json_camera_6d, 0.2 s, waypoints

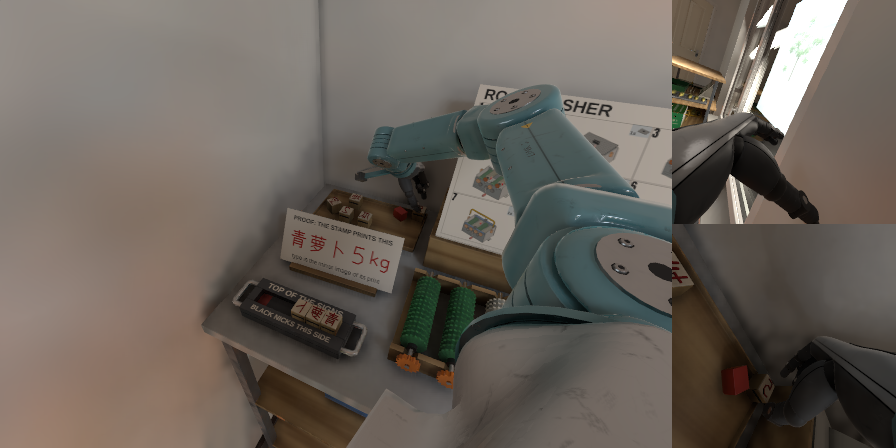R 216 -59 818, 41 80 44, 44 -59 68, 28, tips 15 17 124, 15 77 126, 6 44 75. L -412 436 203, -82 -3 58, 54 -42 73, 96, tips 15 12 123, 21 -106 124, 4 -106 125. Base. Head -50 41. Camera 547, 0 -76 -65
{"right": {"position": [0.216, -0.059, 0.818], "rotation": [-0.802, 0.084, 0.591, 0.438, -0.590, 0.679], "gripper": 0.028, "thumb": [0.015, 0.017, 0.124], "index": [0.015, 0.077, 0.126], "middle": [0.006, 0.044, 0.075]}, "left": {"position": [-0.412, 0.436, 0.203], "rotation": [-0.220, -0.906, -0.363, 0.535, -0.423, 0.731], "gripper": 0.096, "thumb": [0.015, 0.012, 0.123], "index": [0.021, -0.106, 0.124], "middle": [0.004, -0.106, 0.125]}, "base": [0.000, 0.000, 0.000], "head": [-0.880, 0.709]}

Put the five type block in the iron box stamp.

{"right": {"position": [0.216, -0.052, 0.823], "rotation": [-0.803, 0.084, 0.591, 0.438, -0.590, 0.679], "gripper": 0.026, "thumb": [0.015, 0.019, 0.125], "index": [0.015, 0.074, 0.126], "middle": [0.006, 0.044, 0.075]}, "left": {"position": [-0.412, 0.436, 0.203], "rotation": [-0.220, -0.905, -0.363, 0.536, -0.423, 0.731], "gripper": 0.096, "thumb": [0.015, 0.012, 0.123], "index": [0.021, -0.106, 0.124], "middle": [0.004, -0.106, 0.125]}, "base": [0.000, 0.000, 0.000], "head": [-0.879, 0.709]}
